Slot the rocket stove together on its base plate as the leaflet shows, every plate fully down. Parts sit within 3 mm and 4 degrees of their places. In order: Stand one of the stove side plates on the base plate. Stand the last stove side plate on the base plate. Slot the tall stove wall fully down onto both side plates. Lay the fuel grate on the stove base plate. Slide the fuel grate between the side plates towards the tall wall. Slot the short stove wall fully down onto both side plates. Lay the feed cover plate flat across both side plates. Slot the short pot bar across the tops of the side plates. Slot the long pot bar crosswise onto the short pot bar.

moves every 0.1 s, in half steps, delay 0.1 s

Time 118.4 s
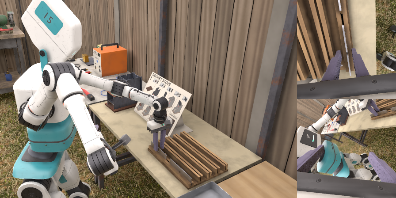C526 R462658470489542590546583467128e432589460 L518736570500600501415500448019e462671620

hold
hold
hold
hold
L502482501e504486506
L502460501
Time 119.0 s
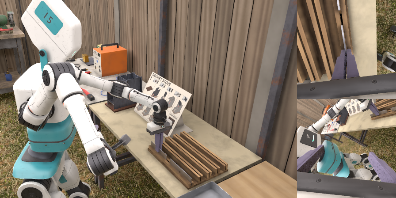C526 R462658470489542590546583467128e432589460 L517736570500600500415500448004e462670621

L499442502500498500500
L497438507500496500500
L482448529500492500500
L466462553500488500500
L454470573500490500500
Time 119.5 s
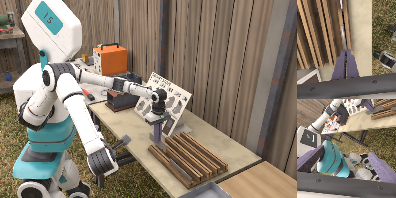C526 R462658470489542590546583468128e432589460 L514723576501600501418501443004e462667630

L446472585499492502500e473500598
L443476588499492502500e468482604
L442478590e462480599
L442478590501496503500e455484591
L442478590501496503500e449474589
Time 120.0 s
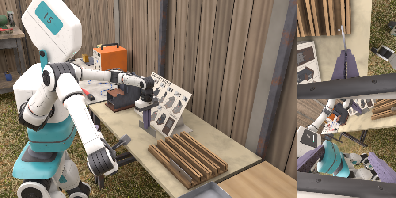C526 R462658470489542590546583468128e432589460 L498716600501600500422501438004e452664657

L443478588499496502500e442472585
L443478588499496502500e433480581
L442480590e427482574
L442478590501498503500
L443478588502496501500
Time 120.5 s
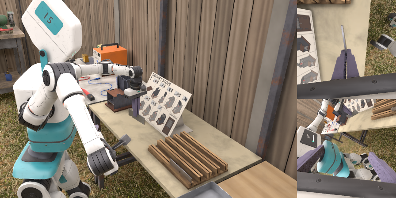C526 R462658470489542590546583468128e432589460 L483711624500600500424500435004e433658679

L443476588
L443476588501498503500
L443474588
L444474586500498500500
L444474586500496500500
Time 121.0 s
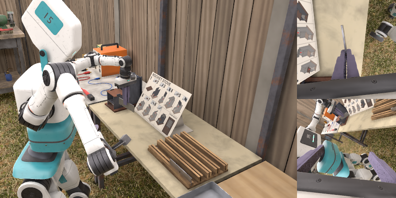C526 R462658470489542590546583468128e432589460 L467704648501600500425500434004e406650691

L444474586
L444474586
L444472586502498501500
L444470586
L444472586500498500500
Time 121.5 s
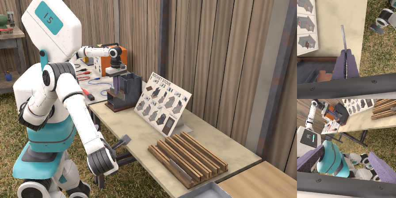C526 R462658470489542590546583468128e432589460 L451697672500600500427500432004e379639693

L444472586
L442470585502498501500
L442470585502498501500e442490482
L445470584502498501500e455492483
L445472584502498501500e461492484
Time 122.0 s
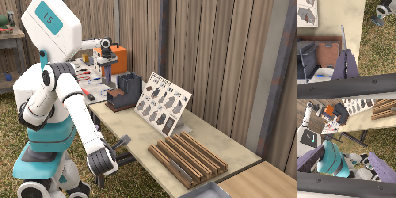C526 R462658470489542590546583467128e432589460 L435689695501600500428500431004e361633687

L443470584502498501500
L445470583
L453474571502498501500
L463480555e489478490
L479488530e495472491
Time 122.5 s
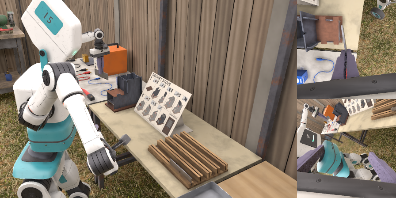C526 R462658470489542590546583467128e432589460 L421682715500600500429500430004e355630684

hold
hold
hold
B501500499
B510500490
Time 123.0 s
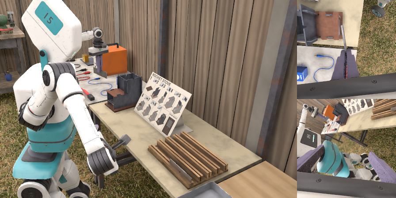C526 R462658470489542590546583467128e432589460 L421682716500600501429501430004e355628683

B524499475
L507500499 B539499460
R506504496 B548498451
B550498449
L501498498 B544498455
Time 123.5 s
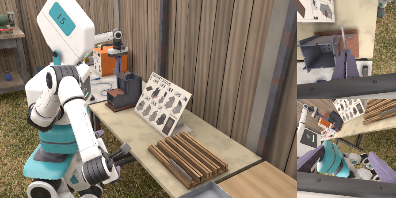C526 R469658458502542591540583461128e438589452 L465682707500600500419500441004e394628685

B531499468
L495498502 B514499484
hold
R494496504
R499500502 L497498501
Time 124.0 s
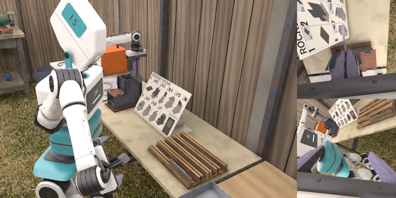C526 R470658452508542591538583459128e440589449 L482682702500600501416501446004e410628683

hold
L501498498
hold
hold
hold
L490498522
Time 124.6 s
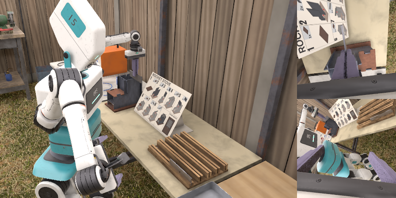C526 R471658452508542591538583459128e440589449 L482682702500600501416501446004e410628683

L478498547
L471498566500498500500
L468500578
L466500581500498500500
L469502578500496500500
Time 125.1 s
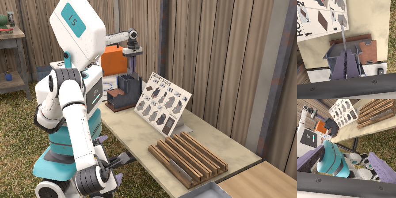C526 R471658452508542591538583459128e440589449 L475682717500600500416500445004e410628683

L478504569
L485504555502498501500
L493502530
hold
hold
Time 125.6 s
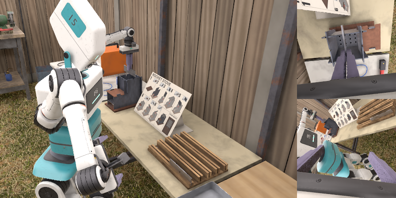C526 R471658452508542591538583459128e440589449 L470683731500600500417500444004e413629684

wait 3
L500498500
hold
L500498500
hold
hold
L498508499
L498518499
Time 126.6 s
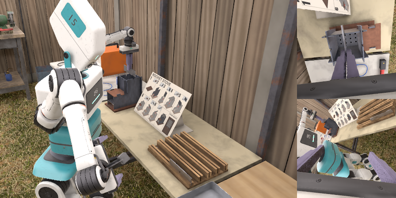C526 R471658452508542591538583459128e440589449 L470683731500600500417500444004e413629684

L500520500
L500516500
L500514500
L500512500
L500512500
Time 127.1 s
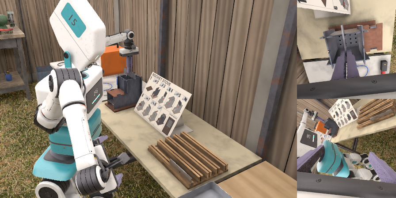C526 R471658452508542591538583459128e440589449 L470688731500600500417500444004e412630684

L500514500
L500514500
L500516500
L498516499
L498512499
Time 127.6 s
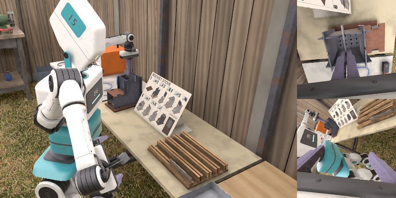C526 R471658452508542591538583459128e440589449 L470692731500600500417500444004e412631684

L498506499
hold
hold
L498502499499500502516
L498500499
hold
